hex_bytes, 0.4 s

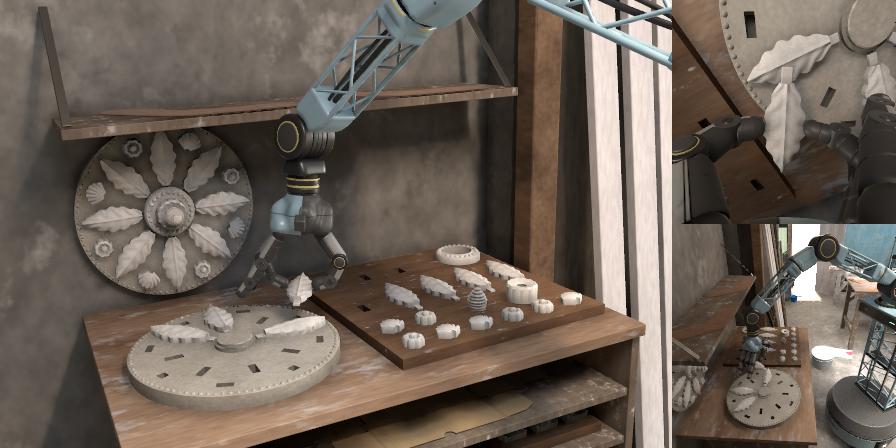R -88 460 1246, -8 99 -8, -100 -8 5, 41, tips 0 -33 159, 30 102 174, 0 32 161, -30 95 176. Base. Camera 541, -1 27 96, 100 5 0

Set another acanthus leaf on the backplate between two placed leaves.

8F7ACA92F76B7DEB19D38800800800800800800800800800800800800800800800
